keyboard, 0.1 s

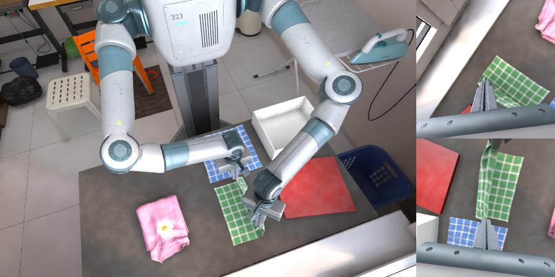R 46 946 411, 6 100 1, -94 6 -34, 2. L 124 943 218, -2 98 -20, -87 8 48, 2. Base. Camera 1048, -6 85 53, 100 7 0

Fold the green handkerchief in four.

R> a8 f4 s2 i1 l2 x1 L> a8 f3 s3 z2
